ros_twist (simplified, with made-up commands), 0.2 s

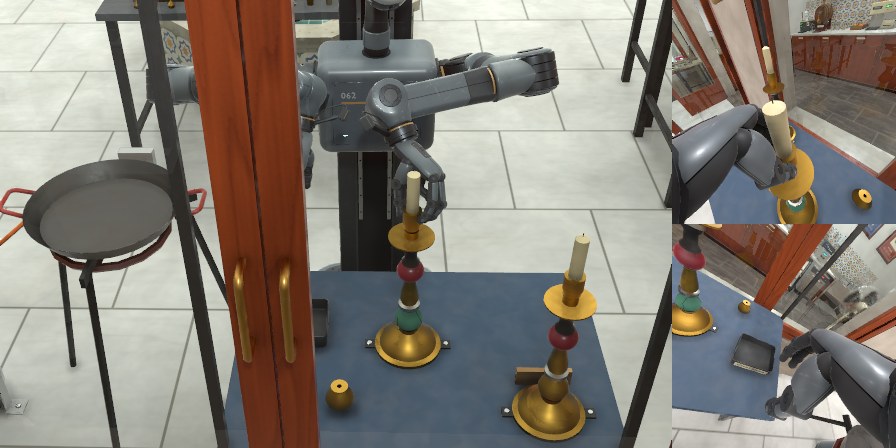R 412 -174 248, 0 0 -100, 95 -32 0, 60, tips 17 8 123, 27 85 125, 6 85 124, -13 40 67. L 631 55 355, 42 -21 -88, -45 -89 1, 28, tips 15 -25 123, 25 -68 124, 6 -69 124, -13 -42 57. Base. Camera 1890 -46 1314, -79 -3 -61, -1 100 -3

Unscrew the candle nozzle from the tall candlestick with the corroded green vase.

right_twist: {linear: {x: 0.000, y: 0.000, z: 0.000}, angular: {x: 0.00, y: 0.00, z: 0.00}}
right_gripper: {position: 0.060}
right_thumb: {thumb_x: 0.000, thumb_y: 0.000, thumb_z: 0.000}
right_index: {index_x: 0.000, index_y: 0.000, index_z: 0.000}
right_middle: {middle_x: 0.000, middle_y: 0.000, middle_z: 0.000}
right_ring: {ring_x: 0.000, ring_y: 0.000, ring_z: 0.000}
left_twist: {linear: {x: -0.006, y: -0.002, z: 0.008}, angular: {x: 0.00, y: -0.01, z: 1.75}}
left_gripper: {position: 0.012}
left_thumb: {thumb_x: 0.000, thumb_y: 0.000, thumb_z: 0.000}
left_index: {index_x: 0.000, index_y: 0.000, index_z: 0.000}
left_middle: {middle_x: 0.000, middle_y: 0.000, middle_z: 0.000}
left_ring: {ring_x: 0.000, ring_y: 0.000, ring_z: 0.000}
cmd_vel: {linear: {x: 0.000, y: 0.000}, angular: {z: 0.00}}
